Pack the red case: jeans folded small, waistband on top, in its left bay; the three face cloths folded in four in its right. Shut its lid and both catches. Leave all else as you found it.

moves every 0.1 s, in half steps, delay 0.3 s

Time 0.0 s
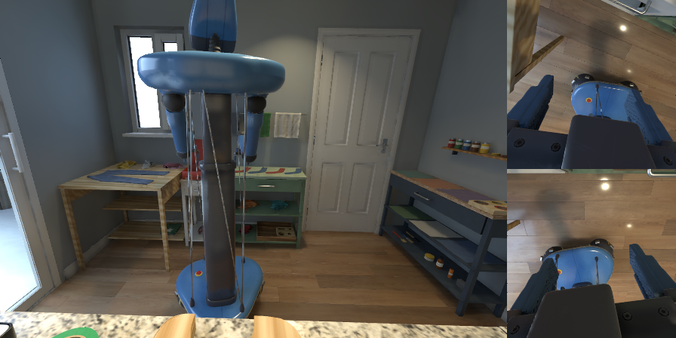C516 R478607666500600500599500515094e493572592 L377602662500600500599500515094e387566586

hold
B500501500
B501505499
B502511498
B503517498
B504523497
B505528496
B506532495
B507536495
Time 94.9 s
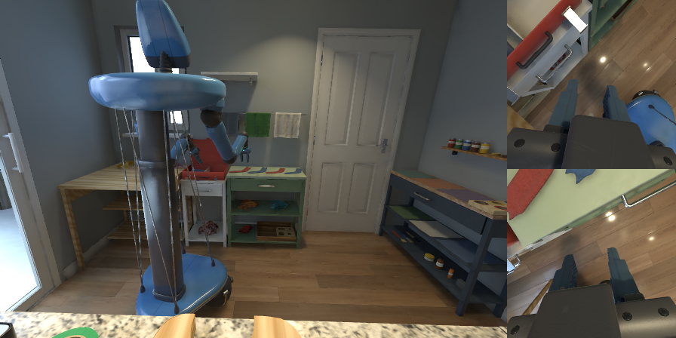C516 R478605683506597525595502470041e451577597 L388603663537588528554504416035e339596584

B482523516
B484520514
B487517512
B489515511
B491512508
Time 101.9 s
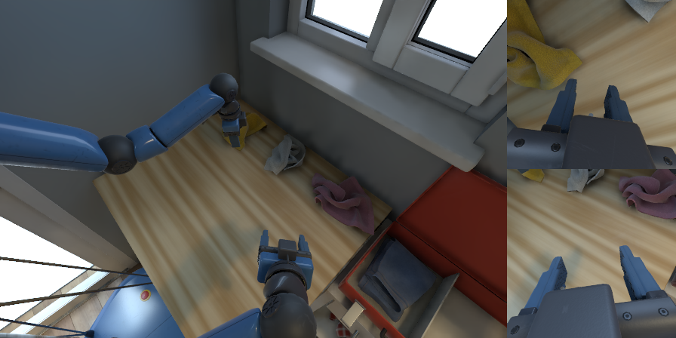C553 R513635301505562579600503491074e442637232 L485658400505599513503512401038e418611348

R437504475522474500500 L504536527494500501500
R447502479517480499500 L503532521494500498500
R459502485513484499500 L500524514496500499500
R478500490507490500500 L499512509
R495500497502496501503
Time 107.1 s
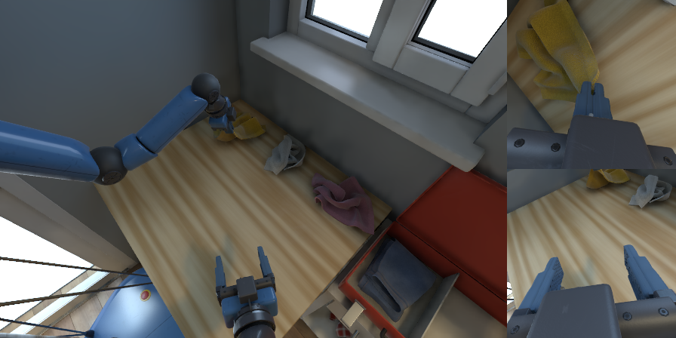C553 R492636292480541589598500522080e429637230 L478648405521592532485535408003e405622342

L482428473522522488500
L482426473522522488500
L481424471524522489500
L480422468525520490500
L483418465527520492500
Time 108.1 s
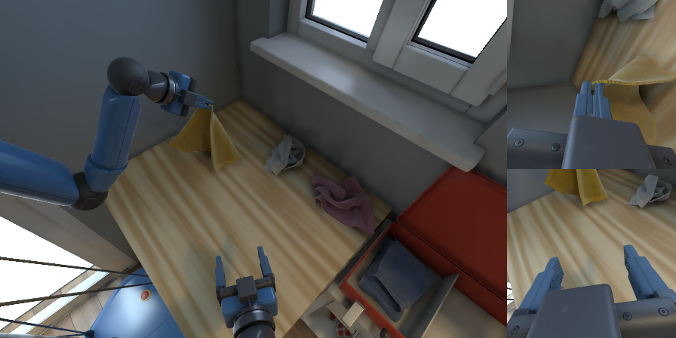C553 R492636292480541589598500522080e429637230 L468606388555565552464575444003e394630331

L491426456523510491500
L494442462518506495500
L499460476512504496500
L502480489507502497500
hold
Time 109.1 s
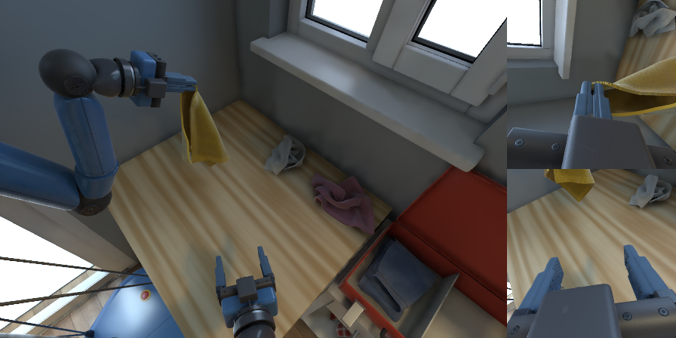C553 R492636292480541589598500522080e429637230 L465583375567547558465588469003e398630328

hold
hold
hold
hold
hold
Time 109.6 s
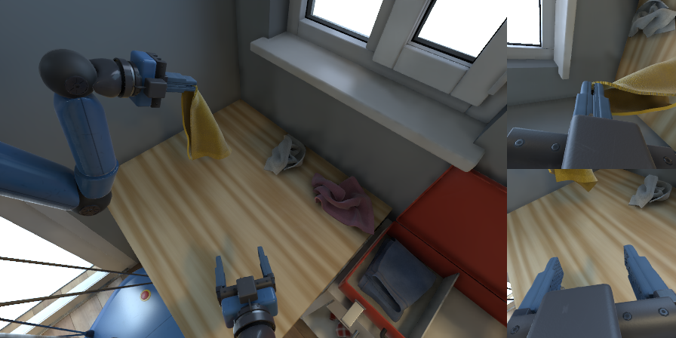C553 R492636292480541589598500522080e429637230 L465583375567547558465588469003e398630328

hold
hold
hold
hold
hold
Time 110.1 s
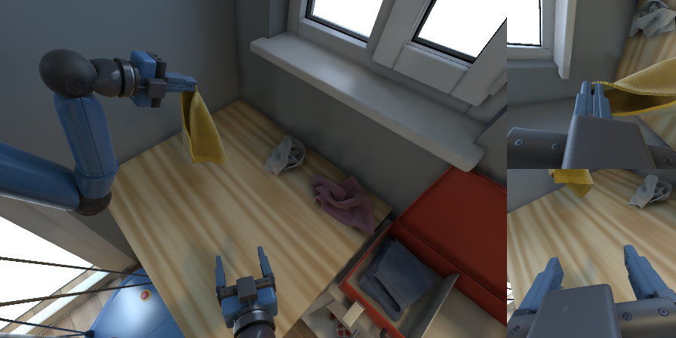C553 R492636292480541589598500522080e429637230 L465583375567547558465588469003e398630328

hold
hold
hold
hold
hold
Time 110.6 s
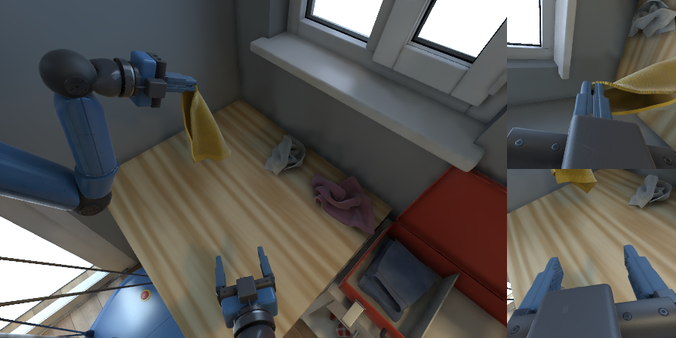C553 R492636292480541589598500522080e429637230 L465583375567547558465588469003e398630328

hold
hold
hold
hold
hold
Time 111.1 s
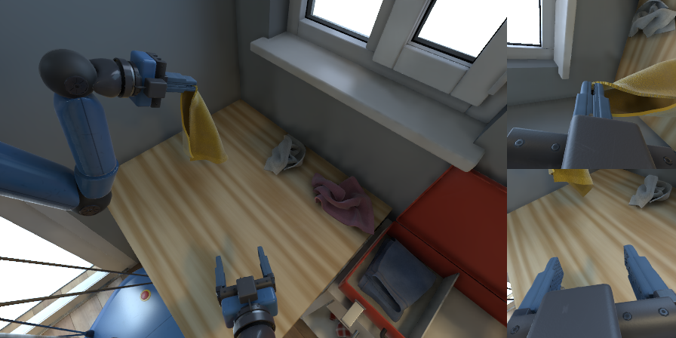C553 R492636292480541589598500522080e429637230 L465583375567547558465588469003e398630328

hold
hold
hold
hold
hold
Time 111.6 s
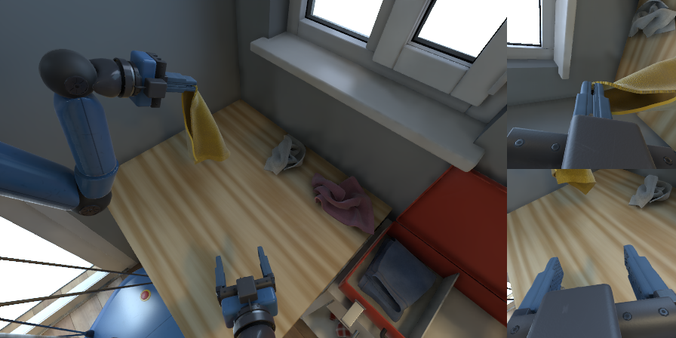C553 R492636292480541589598500522080e429637230 L465583375567547558465588469003e398630328

hold
hold
hold
hold
hold
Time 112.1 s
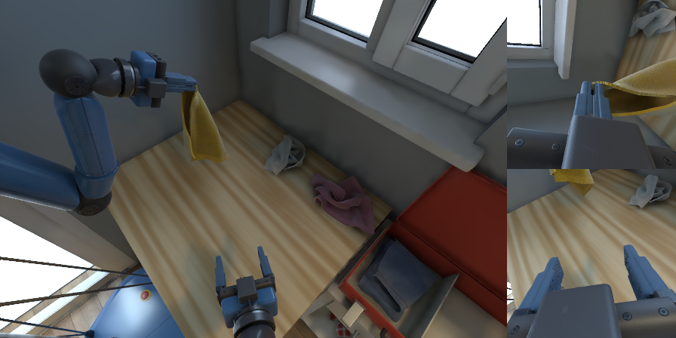C553 R492636292480541589598500522080e429637230 L465583375567547558465588469003e398630328

hold
hold
hold
hold
hold
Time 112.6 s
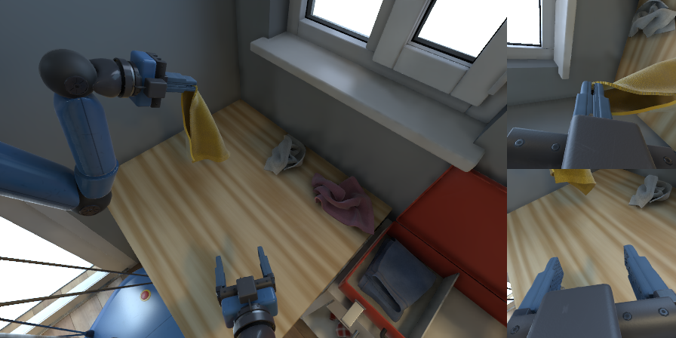C553 R492636292480541589598500522080e429637230 L465583375567547558465588469003e398630328

hold
hold
hold
hold
hold
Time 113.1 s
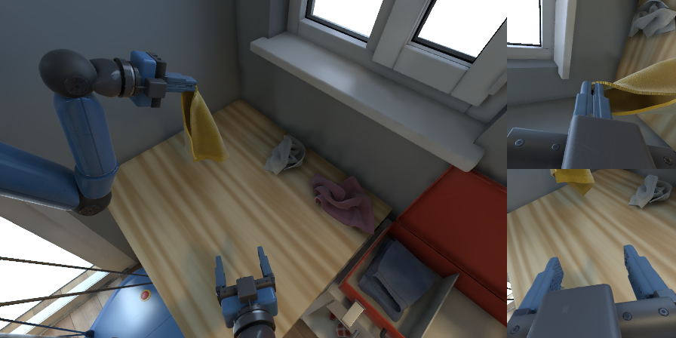C553 R492636292480541589598500522080e429637230 L465583375567547558465588469003e398630328

hold
hold
hold
hold
hold
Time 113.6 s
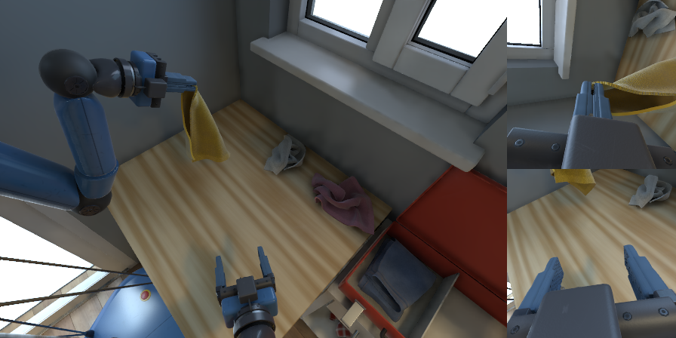C553 R492636292480541589598500522080e429637230 L465583375567547558465588469003e398630328

hold
hold
hold
hold
hold
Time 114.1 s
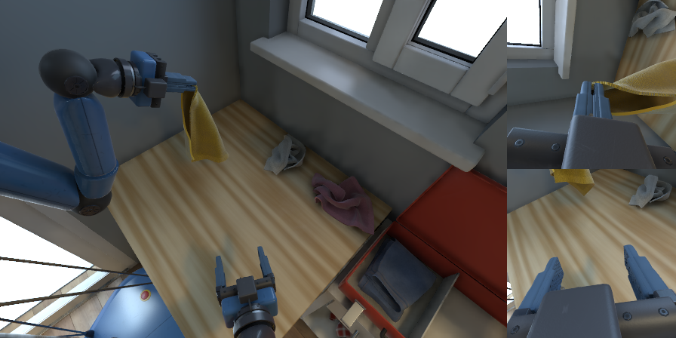C553 R492636292480541589598500522080e429637230 L465583375567547558465588469003e398630328

hold
hold
R492500509500504500500 L506500494499496502500
R483500522500510500500 L513500487499492502500
R474502533498514499500 L521502483499488502500
R470502538497518501500 L527504482498486503500
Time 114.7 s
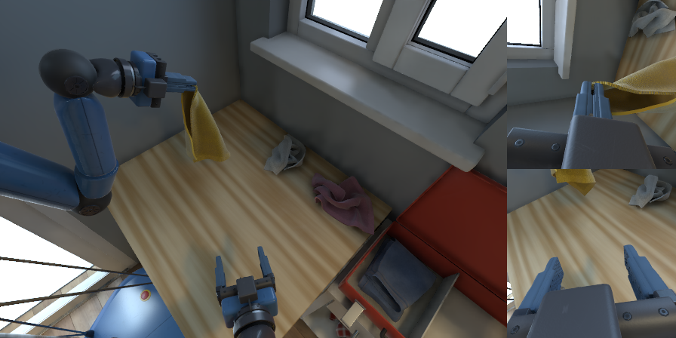C553 R491636293481541589598500521080e427637229 L466583374566547558465588469003e399629327

R468502541497520501500 L527506482496484502500
R468502541498520499500 L527508482496482502500
R468502541498520499500 L525510483498482503500
R468504541498520499493 L523510484498484503500
R468504541498520499500 L520512484496484502500
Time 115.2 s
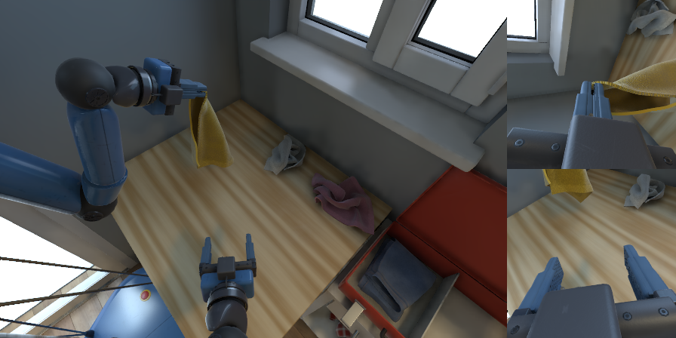C553 R484637304496543590600500505080e415634222 L472585369556550566468586462003e405627322

R468504541500522500488 L520514484495484504500
R470504542500522500500 L519518486495484504500
R470506542500522500485 L518524488493486503500
R471506543502522501500 L517530489494486501500
R470506542502522501497 L514532490496486502500
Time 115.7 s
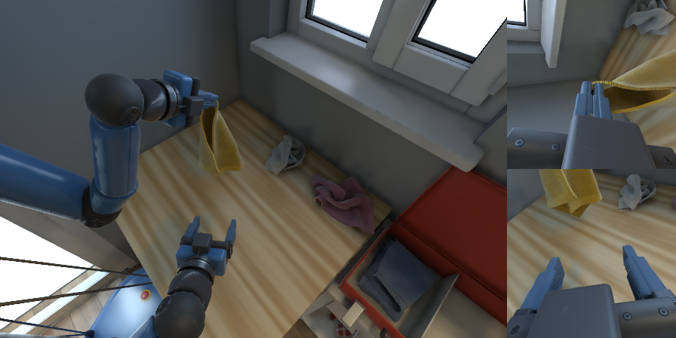C553 R475638316514544589599500485068e414631207 L478589365544554572471584454003e411625318

R475504534500518500500 L510528492496488502500
R482502527500514500500 L506522494496492502500
R491500513 L502512497497496501500
R498500503
hold
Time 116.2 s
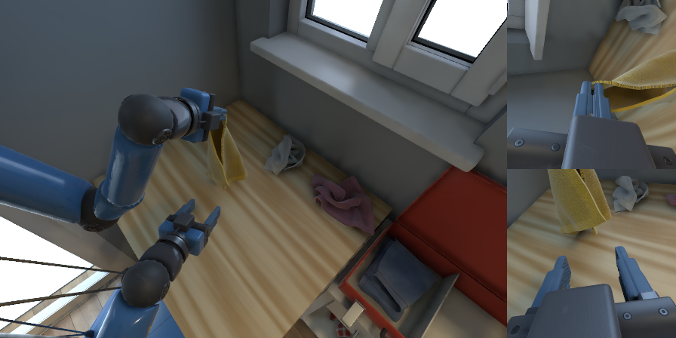C553 R468639326529544585595500467060e426632202 L481597363534558574475581447003e411624316

hold
hold
hold
hold
hold
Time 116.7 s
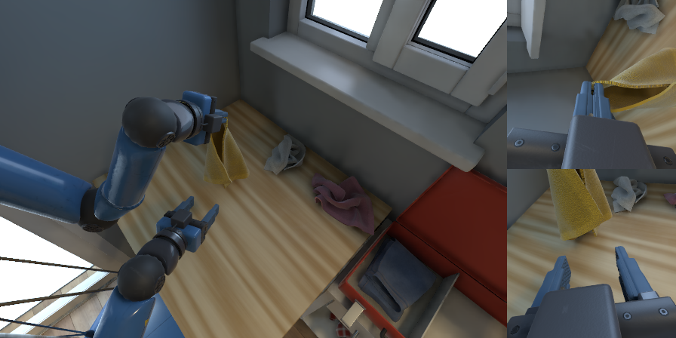C553 R468639326530544585594500467060e427632202 L481597362534559574476581447003e411625315

hold
hold
hold
hold
hold
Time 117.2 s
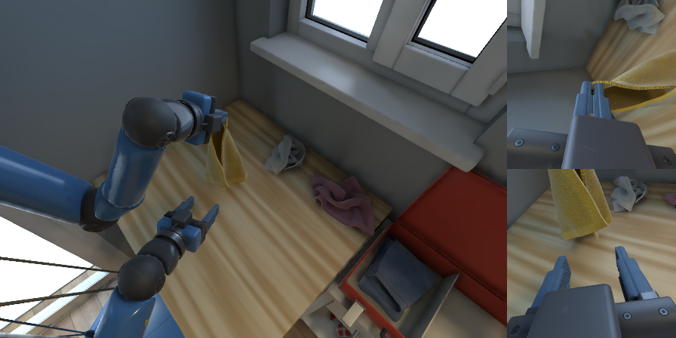C553 R468639326530544585594500467060e427632202 L481597362534559574476581447003e411625316

hold
hold
hold
hold
hold
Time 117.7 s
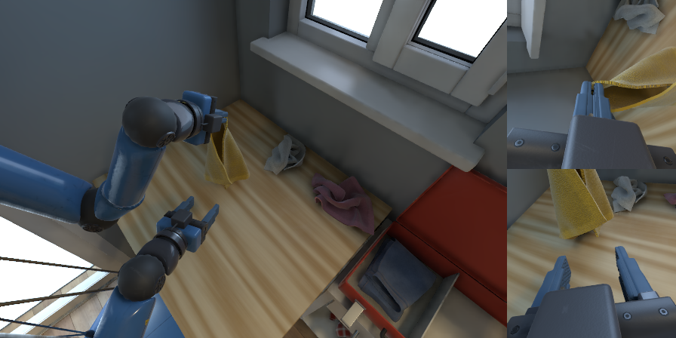C553 R468639326530544585594500467060e427632202 L481597362534559574476581447003e411625316

hold
hold
hold
hold
hold
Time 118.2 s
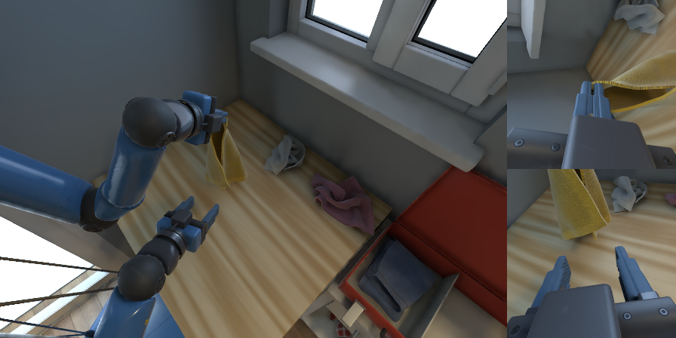C553 R468639326530544585594500467060e427632202 L481597362534559574476581447003e411625316

hold
hold
hold
hold
hold
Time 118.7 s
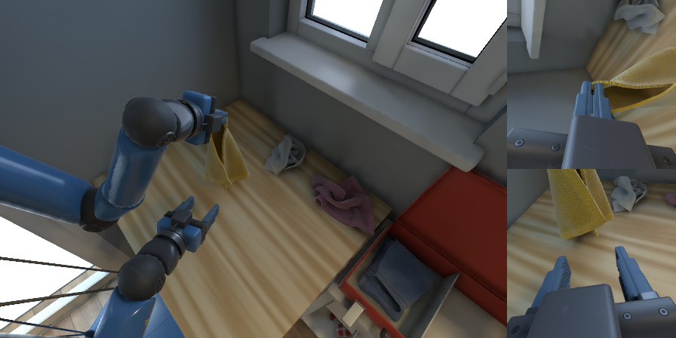C553 R468639326530544585594500467060e427632202 L481597362534559574476581447003e411625316

hold
hold
hold
hold
hold
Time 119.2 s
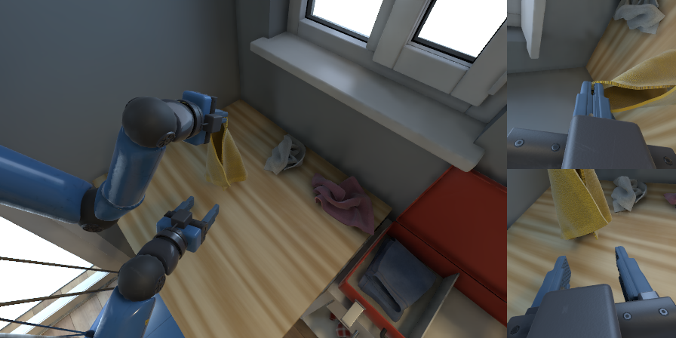C553 R468639326530544585594500467060e427632202 L481597362534559574476581447003e411625316

hold
hold
hold
hold
hold
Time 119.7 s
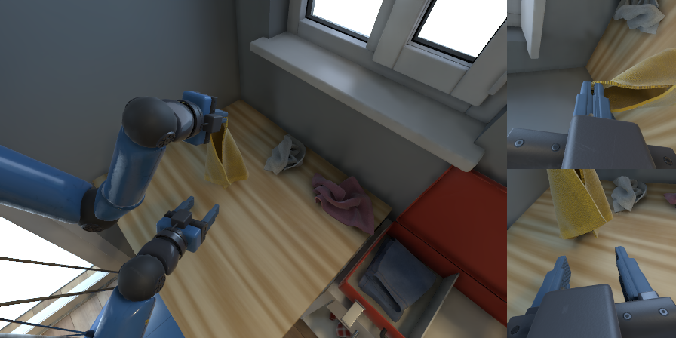C553 R468639326530544585594500467060e427632202 L481597362534559574476581447003e411625316

hold
hold
hold
hold
hold
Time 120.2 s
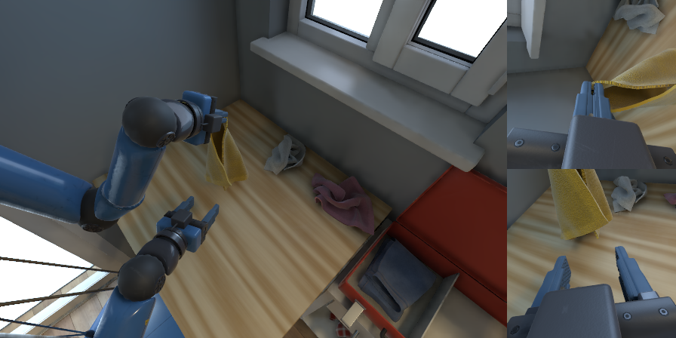C553 R468639326530544585594500467060e427632202 L481597362534559574476581447003e411625316

hold
hold
hold
hold
hold
hold
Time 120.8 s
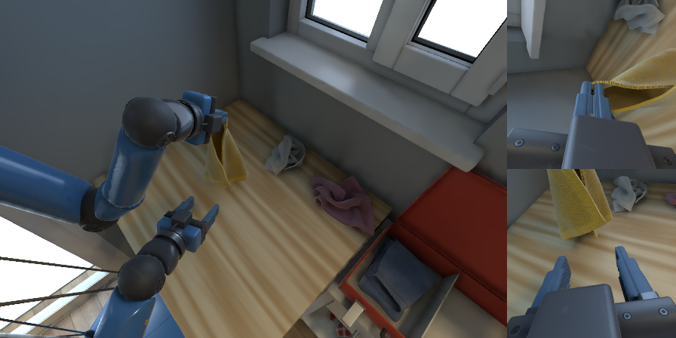C553 R468639326530544585594500467060e427632202 L481597362534559574476581447003e411625316

hold
R506502494503492499500
R513502487506482499500
R521502483507476500500
R523502484510474499500
R525502488511470498500
R525502490511466498500
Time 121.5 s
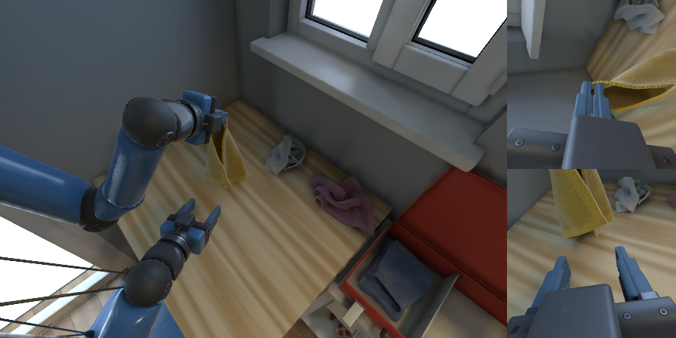C553 R470640324522542588597501475060e421631203 L481597362534559574476581447003e411625316

R525500495513464499497
R521500502513464499500
R518500509512464500500
R516502515511462502500
R516502520509462504500
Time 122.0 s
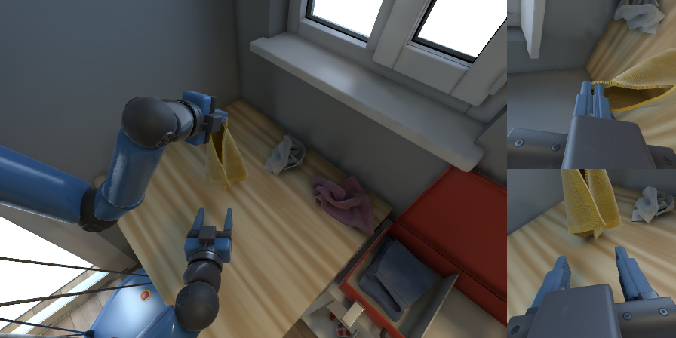C553 R477641321495532595600501505060e420635218 L481597362534559574476581447003e411625316

R519502522511464505500
R524502525511464505500
R527504528509464504500
R526502526509468504497
R522500521508476503497
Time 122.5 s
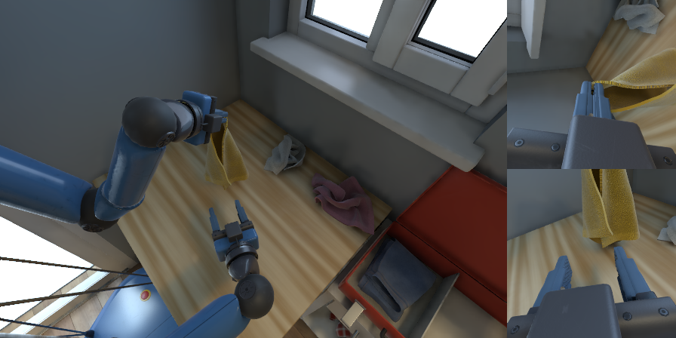C553 R482641326461521590592501539057e440637233 L481597362534559574476581447003e411625315

R515500514503484502497
R506500506502494501497
hold
hold
R500498500498500499500
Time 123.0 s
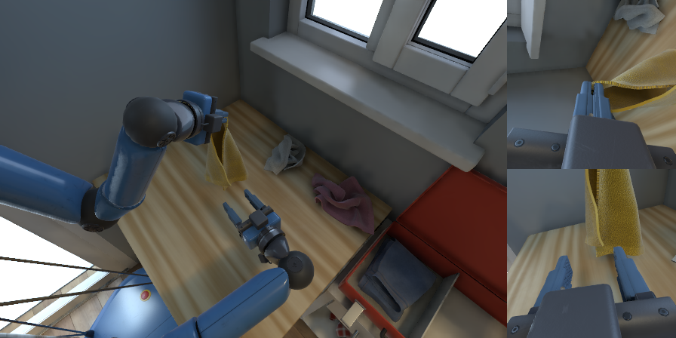C553 R488642332441513579580500560054e455634243 L482597363534559574476581447003e411625315

R500500500
hold
hold
hold
hold
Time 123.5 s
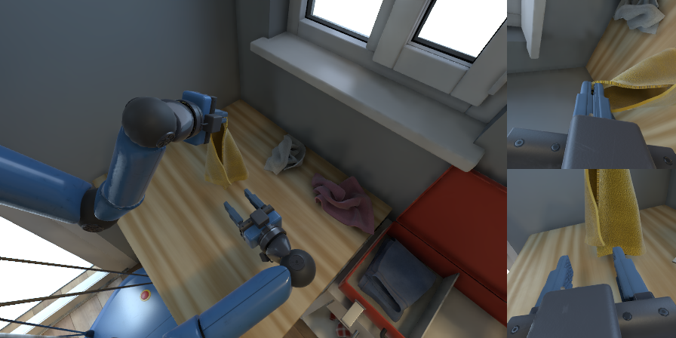C553 R488642332441514580580500560054e455634243 L481597362534559574476581447003e411625315

hold
R491500511
R481500521
R472502532
R465502542
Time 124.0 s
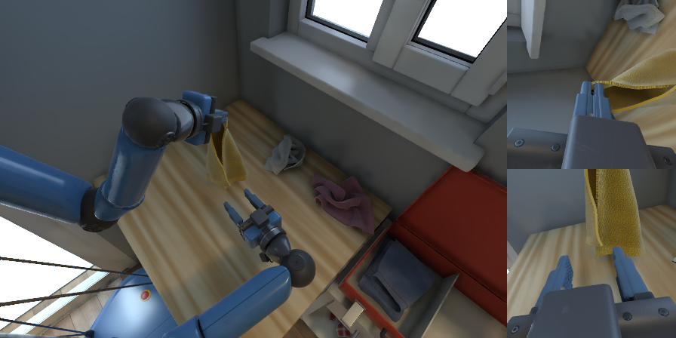C553 R487642333441514580580500559054e455634243 L481597362534559574476581447003e411625316

R463502545
R464502543
R470500535
R479500525
R490500512
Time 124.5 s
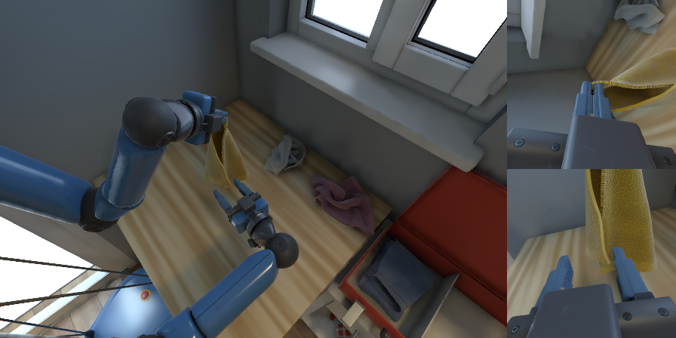C553 R478643344441514579580500560054e453634245 L481597362534559574476581447003e411625316

hold
R500498500
R500498500500500500481
hold
hold
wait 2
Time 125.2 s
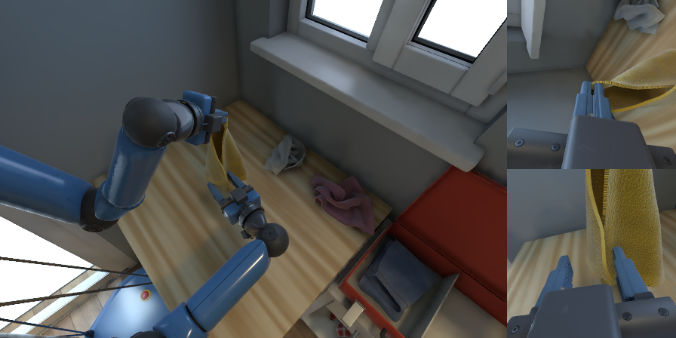C553 R476643347441514580580500560054e452634246 L481597362534559574476581447003e411625316

hold
R498500499500500500481
hold
hold
hold
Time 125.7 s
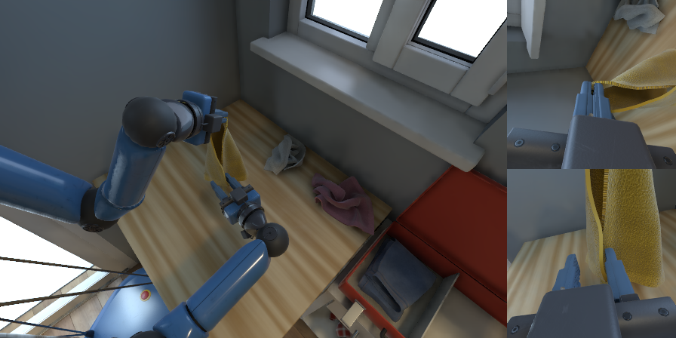C553 R476643347441514580580500560028e452634246 L481597362534559574476581447003e411625316

R500500500500500500484
hold
hold
R500498500
hold
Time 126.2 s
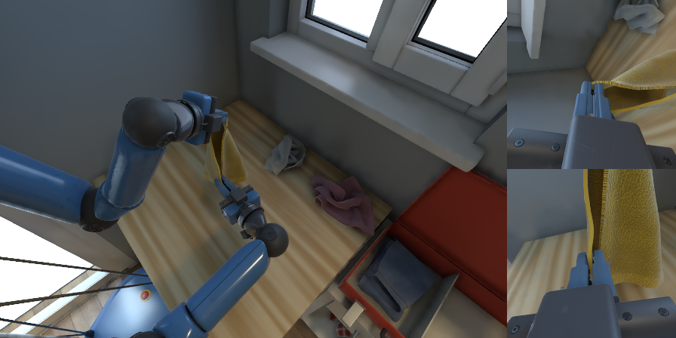C553 R475643347441514580580500560002e452634246 L481597362534559574476581447003e411625316

hold
hold
hold
hold
hold
